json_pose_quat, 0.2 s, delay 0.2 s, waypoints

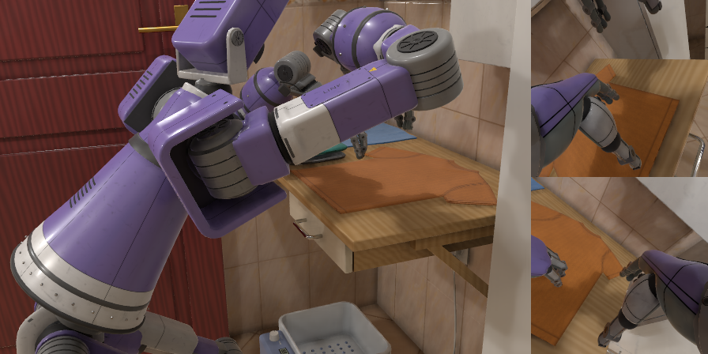R 486 22 982, 0 0 -100, 100 -1 0, 96, tips 15 -10 124, 21 105 125, 4 106 125, -12 104 122. L 460 165 890, 0 0 -100, -78 63 0, 96, tips 15 10 124, 21 -104 125, 4 -106 125, -12 -104 122. Base. Camera -119 -944 1268, 32 89 -33, 93 -35 -5
{"right": {"position": [0.486, 0.022, 0.982], "rotation": [0.000, -0.712, -0.702, 0.001], "gripper": 0.096, "thumb": [0.015, -0.010, 0.124], "index": [0.021, 0.105, 0.125], "middle": [0.004, 0.106, 0.125], "ring": [-0.012, 0.104, 0.122]}, "left": {"position": [0.460, 0.165, 0.890], "rotation": [0.002, 0.433, -0.901, 0.001], "gripper": 0.096, "thumb": [0.015, 0.010, 0.124], "index": [0.021, -0.104, 0.125], "middle": [0.004, -0.106, 0.125], "ring": [-0.012, -0.104, 0.122]}, "base": [0.000, 0.000, 0.000]}

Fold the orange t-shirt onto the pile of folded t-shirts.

{"right": {"position": [0.512, 0.018, 0.968], "rotation": [0.000, -0.707, -0.707, 0.000], "gripper": 0.094, "thumb": [0.015, -0.005, 0.125], "index": [0.021, 0.100, 0.126], "middle": [0.004, 0.101, 0.125], "ring": [-0.012, 0.099, 0.122]}, "left": {"position": [0.460, 0.154, 0.885], "rotation": [0.002, 0.460, -0.888, 0.001], "gripper": 0.092, "thumb": [0.015, 0.005, 0.125], "index": [0.021, -0.099, 0.126], "middle": [0.004, -0.101, 0.125], "ring": [-0.012, -0.099, 0.122]}}
